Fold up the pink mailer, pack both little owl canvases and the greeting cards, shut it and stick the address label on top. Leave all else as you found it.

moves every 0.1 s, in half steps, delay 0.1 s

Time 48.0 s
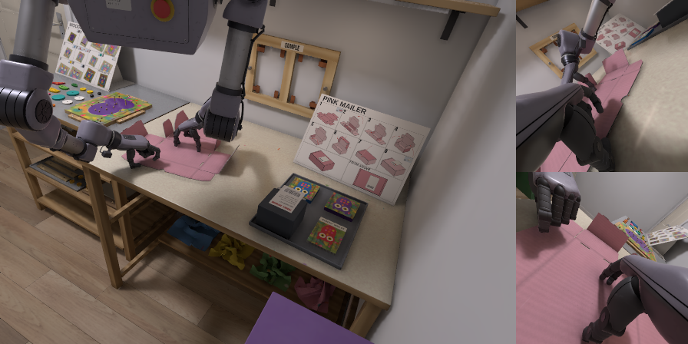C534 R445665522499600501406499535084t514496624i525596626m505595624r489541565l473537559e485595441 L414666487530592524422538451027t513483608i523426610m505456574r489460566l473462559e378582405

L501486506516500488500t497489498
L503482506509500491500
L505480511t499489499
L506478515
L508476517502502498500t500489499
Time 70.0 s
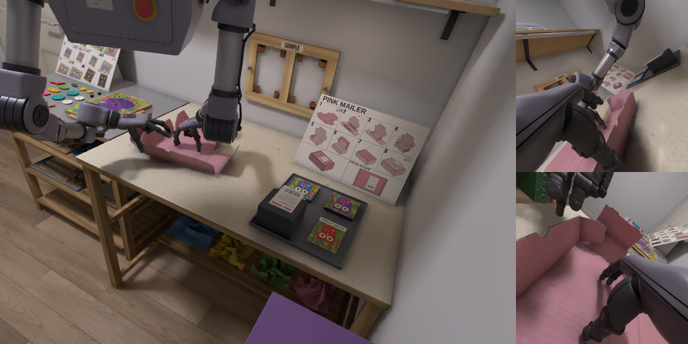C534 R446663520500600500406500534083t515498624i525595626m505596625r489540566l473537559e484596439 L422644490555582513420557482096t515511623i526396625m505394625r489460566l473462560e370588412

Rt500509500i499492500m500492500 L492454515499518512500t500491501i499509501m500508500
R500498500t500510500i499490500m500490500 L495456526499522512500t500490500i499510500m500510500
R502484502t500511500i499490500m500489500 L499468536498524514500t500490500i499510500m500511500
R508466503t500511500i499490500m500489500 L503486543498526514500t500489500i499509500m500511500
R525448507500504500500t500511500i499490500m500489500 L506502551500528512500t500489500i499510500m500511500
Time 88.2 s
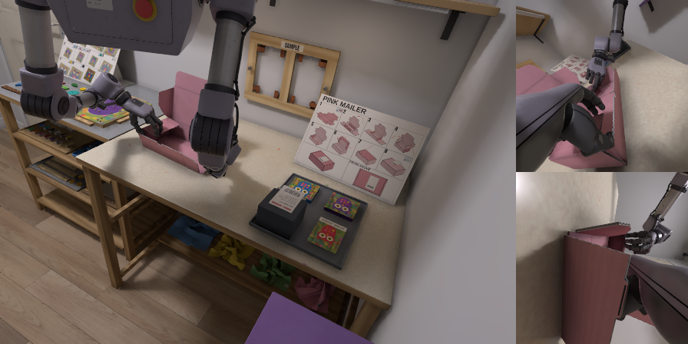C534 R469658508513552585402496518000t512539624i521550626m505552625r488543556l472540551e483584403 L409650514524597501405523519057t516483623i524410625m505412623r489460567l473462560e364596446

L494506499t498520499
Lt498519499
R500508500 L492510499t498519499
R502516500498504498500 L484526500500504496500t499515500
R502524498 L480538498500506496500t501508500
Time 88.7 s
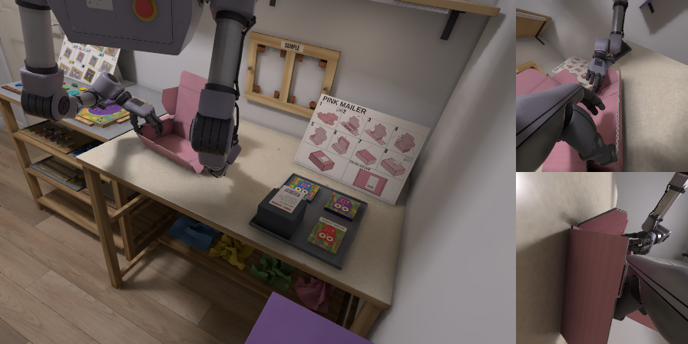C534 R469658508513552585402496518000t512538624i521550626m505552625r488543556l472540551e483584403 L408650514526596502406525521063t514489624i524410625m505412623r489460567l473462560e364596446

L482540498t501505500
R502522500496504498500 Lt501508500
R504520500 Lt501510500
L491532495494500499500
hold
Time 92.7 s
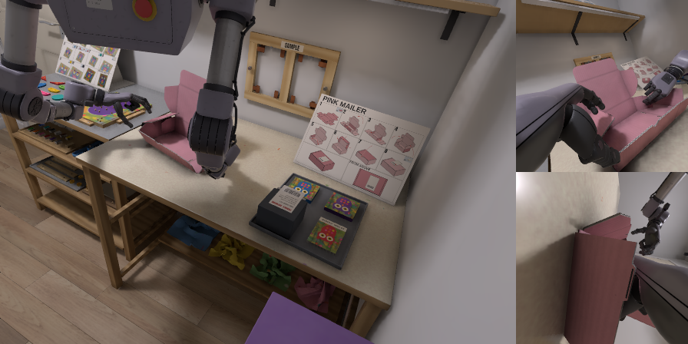C534 R469660508515552584402497519000t511539624i521550626m505552625r488543556l472540551e482584403 L399639521562579502432554450080t515501624i525406625m505406625r489460566l473462560e353593437

L504528515492494497500
L505530509494496497500
L506526503
L506520499
R504510502 L509518495
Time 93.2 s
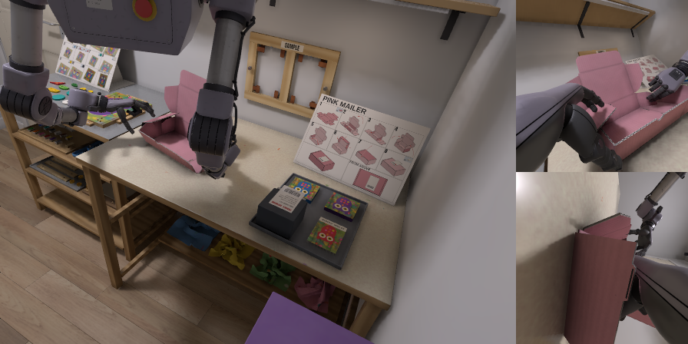C534 R469660508515552584402497519000t511539624i521550626m505552625r488543556l472540551e482584403 L400646523563577500435553446088t515505624i525402625m505402625r489460566l473462560e356594441

L511520493
R504508502 L509522493
L509520495
R504508500498502500500 L507516495
L506514497
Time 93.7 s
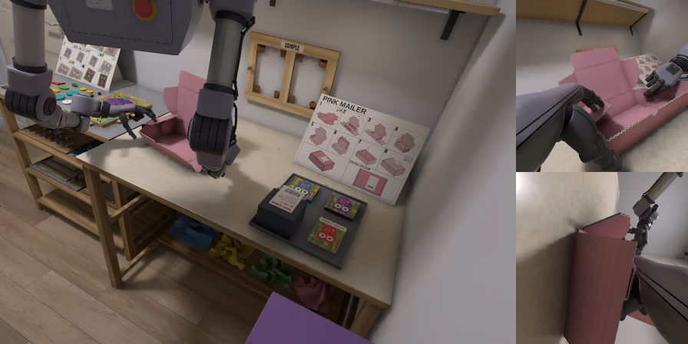C534 R469659508515552584402497519000t511539623i521550626m505552625r488543556l472540551e482584403 L402650522564577501435554446088t515505624i525402625m505401625r489460566l473462560e359595441

Lm500501501
hold
Lm500503501
Lm500504501
L502506498m500505501
L502510496
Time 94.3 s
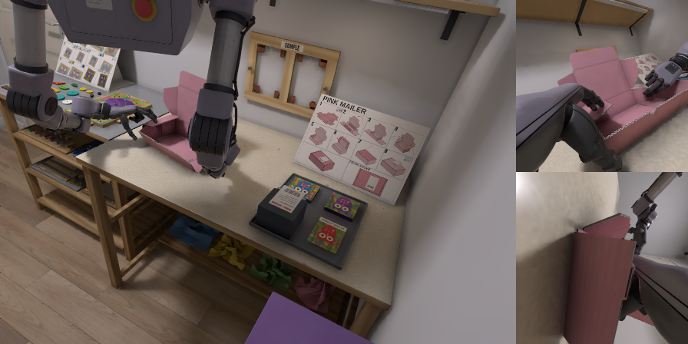C534 R469659508515552584402497519000t511539623i521550626m505552625r488543556l472540551e482584403 L402651522564577501435554446089t515505624i525402625m505399625r489460566l473462560e359595441

L501514494m500506501
L503516494m500507501
L503518494m500509501
Li500501501m500511502
Lm500512502
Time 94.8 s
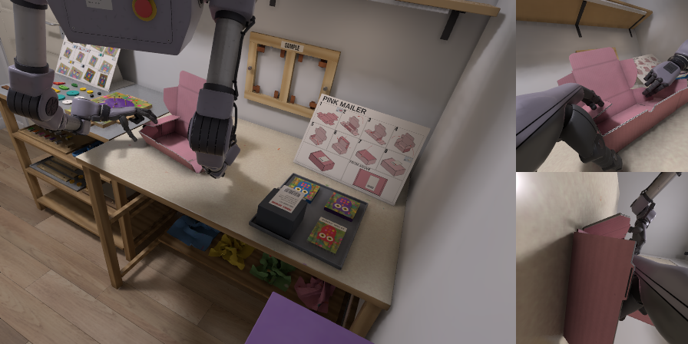C534 R469659508515552584402497519000t511539623i521550626m505552625r488543556l472540551e482584403 L402652521565576502436556447092t515505624i525400625m505395624r489460566l473462560e359595441

Li500503501m500514502
Lm500516502
L502514496m500517502
L503514492493498505500i500503500m500518502
L506514487493494505500m500518502
L507514477493490505500i500503501m500520502
L508514467495488505500i500503501m500521501
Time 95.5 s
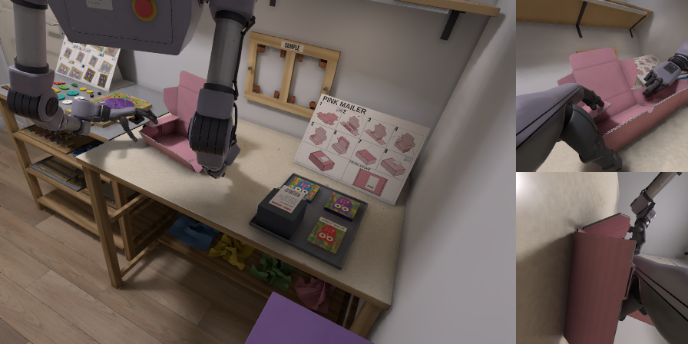C534 R469659508515552584402497519000t511539623i521550626m505552625r488543556l472540551e482584403 L403652521565576503438556445091t515504624i525401625m505395625r489460566l473462560e360595438

L509512457495484505500m500522501
L512510453495482505500i500501500m500523500
L514510449496480503500i500499500
L517510446496480501500i500498500m500521500
L517510444496480501500
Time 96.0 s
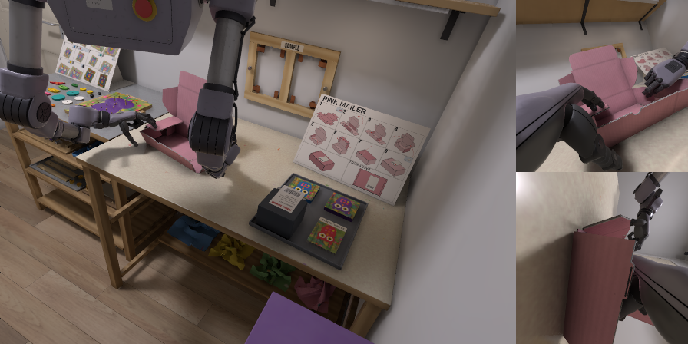C534 R469659508515552584402497519000t511539623i521550626m505552625r488543556l472540551e482584403 L406652510563576514448555435088t515505624i525402626m505400625r489460566l473462560e364592422

L517512448496482503500
L516512456496484503500m500520499
L513510461496488503500m500517499
L509500479498492500500m500492500
L504500486m500486500
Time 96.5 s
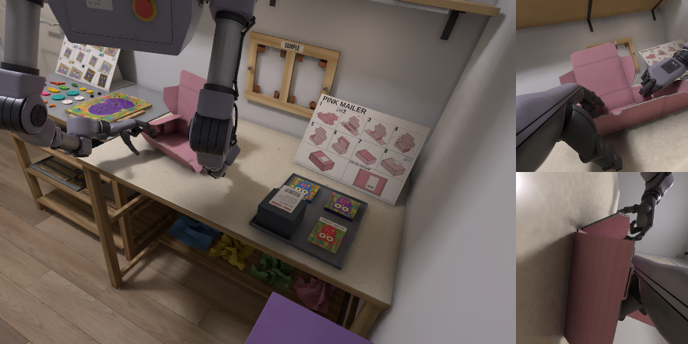C534 R469659508515552584402497519000t511539624i521550626m505552625r488543556l472540551e482584403 L409654501560577521456553428080t515505624i525402626m505418625r489460566l473462560e371587410

Lm500486500
R502508500 Lm500492500
hold
hold
L493494505500504500500
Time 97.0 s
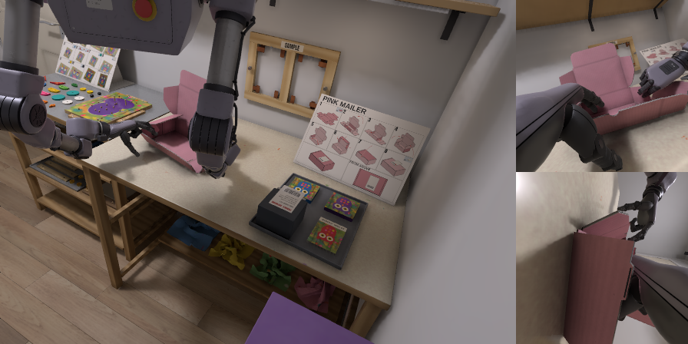C534 R469659508515552584402497519000t511539624i521550626m505552625r488543556l472540551e482584403 L409654500560577521456553427088t515505624i525402626m505402625r489460566l473462560e371587409

L486488512500510500500
L475482523500518500500
L468478530500524500500
L465472540500528500500
L470474547500528500500
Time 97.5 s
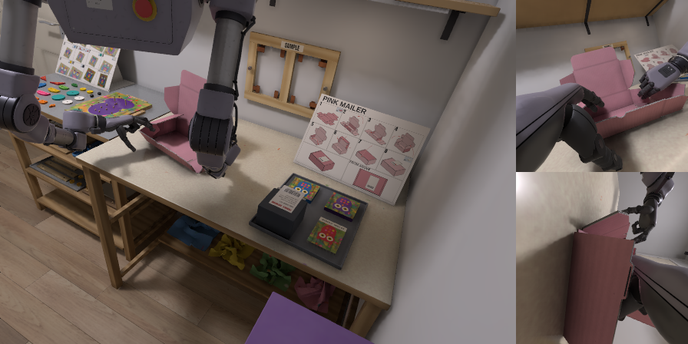C534 R469659508515552584402497519000t511539624i521550626m505552625r488543556l472540551e482584403 L403648506562577511445553436088t515505624i525402626m505402625r489460566l473462560e360589418

L484480561500526500500
L499490568500522500500
L510500562500516500500
L516508548500510500500
L517512528
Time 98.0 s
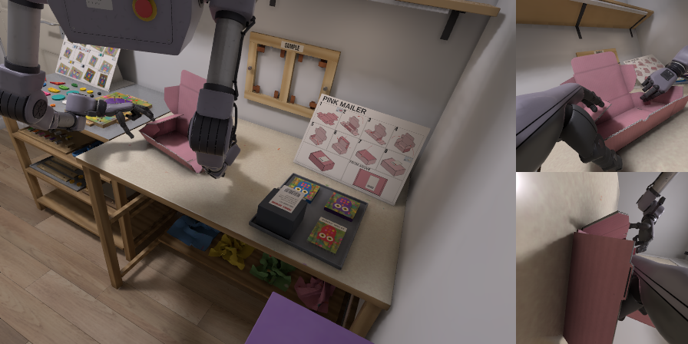C534 R469659508515552584402497519000t512539624i521550626m505552625r488543556l472540551e482584403 L402646519563577500435554446088t515505624i525402626m505402625r489460566l473462560e358594438

L512512516
L507514505
L504516500
L502512498
hold
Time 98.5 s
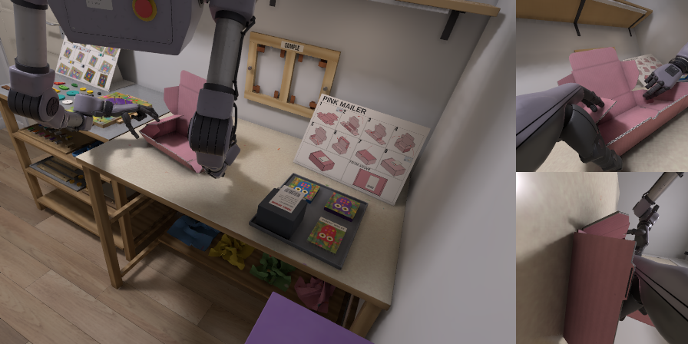C534 R469659508515552584402497519000t511539623i521550626m505552625r488543556l472540551e482584403 L404650522564577500435554447088t515505624i525402626m505401625r489460566l473462560e360595441

Li500500499
hold
L502502498498502502500t500498500m500502500
L506502499495502505500t500494500i500504500m500505500
L508502499495500507500t500491500i499507500m500509500
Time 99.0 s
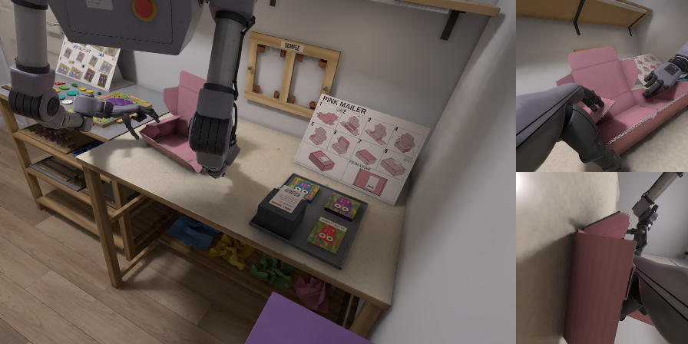C534 R469659508515552584402497519000t511539623i521550626m505552625r488543556l472540551e482584403 L404650522563578499434552446085t515502624i525403625m505401625r489460566l473462560e360595442

Ri498480490m500484491 L508504499498500504500t500490500i499510500m500512500
L508506499500500498500t500489500i499511500m500513501
L508508499502502496500t500489500i499512501m500513501
L508508499502502496500t500500501i499512501m500513501
L510510501500500500500i499513500
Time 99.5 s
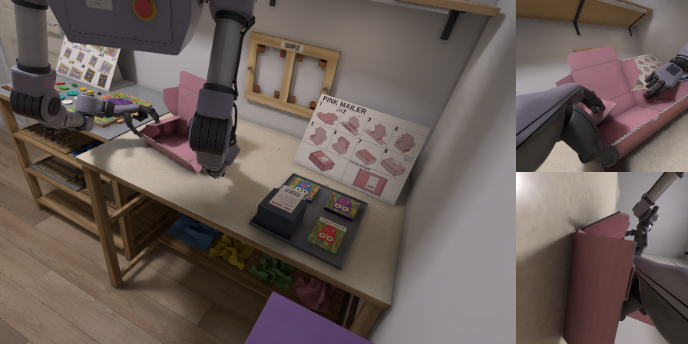C534 R469659508515552584402497519000t511539623i521550625m505552625r488543556l472540551e482584403 L406649523565576500435555448072t515498625i524414626m505408625r489460566l473462560e361595442

L512512501498500504500t499500500m500512500
L510514499495500507500t500501500i499511500m500512500
L510518499493500509500i499511500m500512500
L512522500491500511500m500512500
L512526500490500513500t500499500m500512500
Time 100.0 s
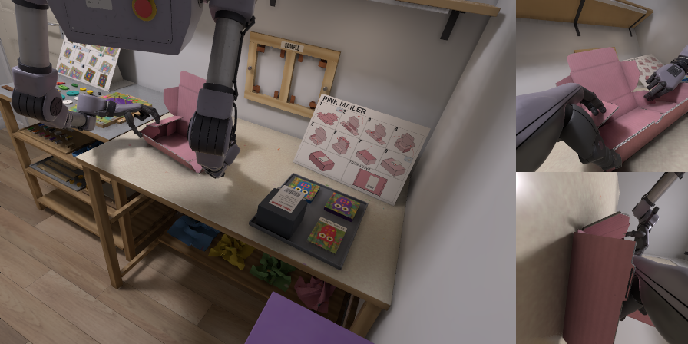C534 R469659508515552584402497519000t511539623i521550625m505552625r488543556l472540551e482584403 L407648524564577499434553447073t515503624i524418626m505412625r489460566l473462560e362595442

L514530502488500515500i500505499m500512500
L516532502486500518500i500505500
L514534500486500518500m500512501
L516538500486498518500
L516540500
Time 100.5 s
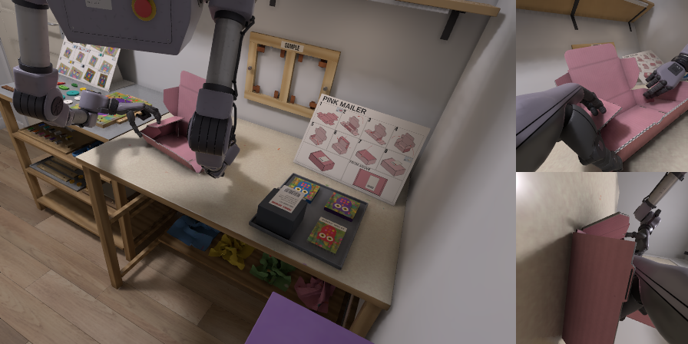C534 R469659508515552584402497520000t511539623i521550625m505551625r488543556l472540551e482584403 L408648525560580496432548445075t515506624i524419625m505413623r489460566l473462560e362595443

L518542500488500517500t500496501
L518542500m500512502
Lt500495501
Lt499495501
Li500505500
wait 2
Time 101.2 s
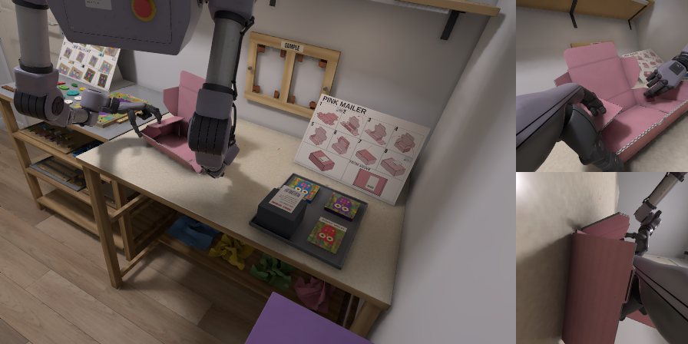C534 R469659508515552584402497520000t511539623i521550625m505551625r488543556l472540551e482584403 L408648525559580496431548445077t516509623i524420625m505415623r489460566l473462560e362595443

L500540486491498511500t499483503m500504502r500500498l500500499
L485534476493498507500t500473502i499510499m500509501r500500497l500500497
L481520473496496503500t500475502r500500497
L489502478498492502500t500477500i499517498m500518499r500500497l500500497
L492494483498480500500t501480499i499518498m500519498r500500497l500500498
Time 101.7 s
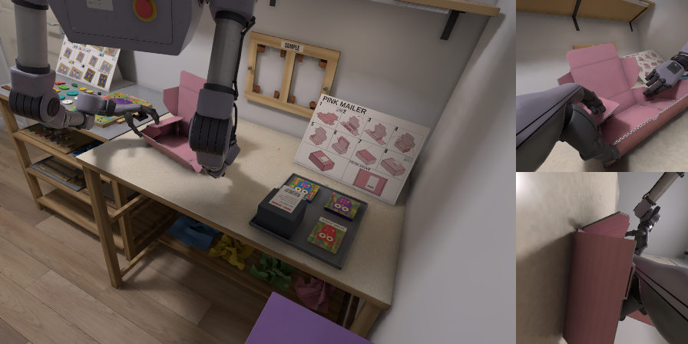C534 R469659508515552584402497519000t511538623i521550625m505552625r488543556l472540551e482584403 L405649522561579500435551444060t515492626i523420625m505412625r489460563l473462557e360595439

L494490487498470500500t501488499i499512499m500513499r500500497l500500498
L497494494498468502500t501492498i499510500m500512500r500500497l500500498
L500504498498474504500t500499499i499508501m500510501r500499497l500500498
L502508500500476502500t499504500i501492501m500497502r500500506l500500505
L500512498500478502500t499509500i502484500m500491501r500501506l500500505
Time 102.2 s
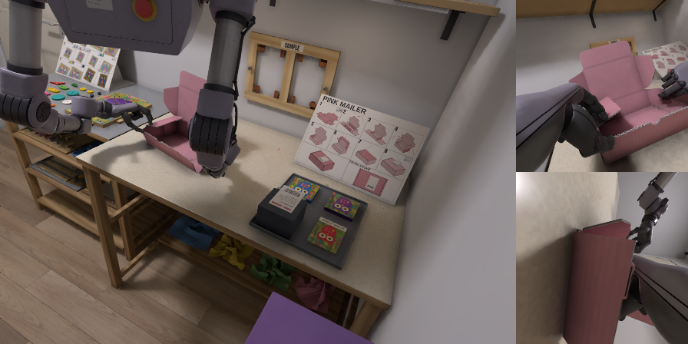C534 R469659508515552584402497519000t511539624i521550625m505552625r488543556l472540551e482584403 L404647521559579516452551429036t515480624i523430625m505426625r489460562l473463557e362593427

L500512498498484502500t499512500i502478500m500485501r500500506
Lt500512500i501487500m500484500r500500502
Lt500511500i501491500m500483500
Li500496500m500487499
Li500498500m500499500
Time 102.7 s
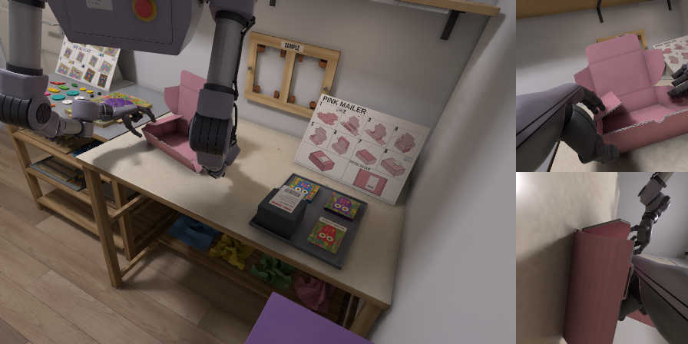C534 R470659508515552584402497519000t512538624i521550625m505551625r488543556l472540551e482584403 L404648521558579518455550426073t515495624i524411625m505404625r489460566l473462559e364592425

Lt500505500i501495500m500505500
Lt499509501i501492500
Lt499509500i502485497
Lt499508499i502485496
Li502485495
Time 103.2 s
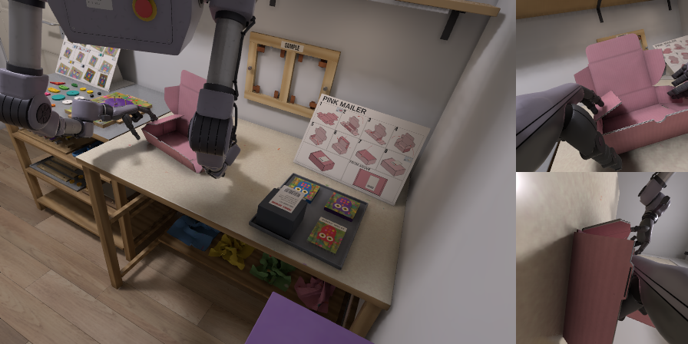C534 R470659508515552584402497519000t512538624i521550625m505551625r488543556l472540551e482584403 L404648521558579518455550426091t514507624i526393622m505408625r489460566l473462559e364592425

Li502486494
Li502486493
Li502486492
hold
Li501494496
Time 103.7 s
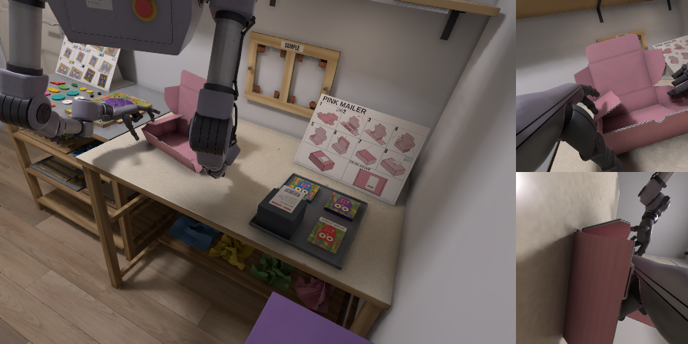C534 R469659508515552584402497519000t512538624i521550625m505551625r488543556l472540551e482584403 L404648521558579518455550426096t513509624i528373612m505408625r489460566l473462559e364592425

Li500497498
hold
hold
L506508503
L507514507498500502500
L507516507496500501500
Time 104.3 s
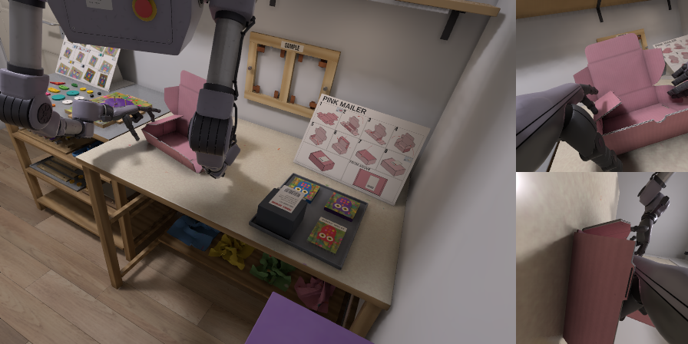C534 R469659508515552584402497519000t511539624i521550625m505552625r488543556l472540551e482584403 L404650522558580518455549426096t513509624i529370610m505408625r489460566l473462559e365593426

L503516504496500503500
L504518500
L504518499
hold
hold
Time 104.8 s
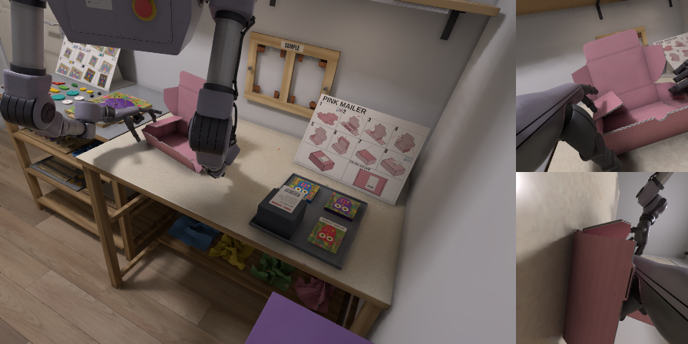C534 R469659508515552584402497519000t511539624i521550625m505552625r488543556l472540551e482584403 L404651523557580518455549426096t513509624i529370610m505403624r489460566l473462559e366593427

hold
Lt502486501
Lt503475502
Lt504467502
Lt503474501
Lt503477499
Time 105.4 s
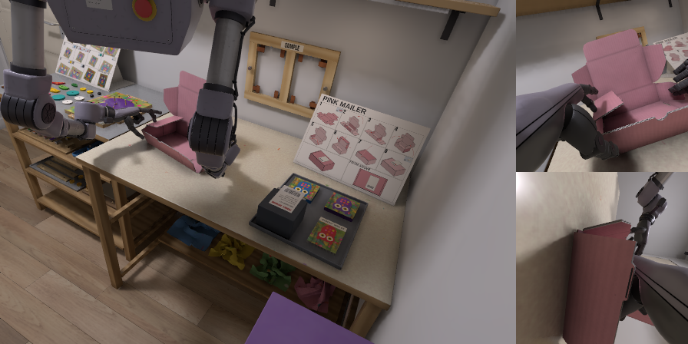C534 R469659508515552584402497519000t511539623i521550625m505552625r488543556l472540551e482584403 L404651523557580518455549426077t517478627i529370610m505402624r489460566l473462559e366593427

Lt504474495
Lt505470491
Lt505472490
Lt503480491
Lt501493496
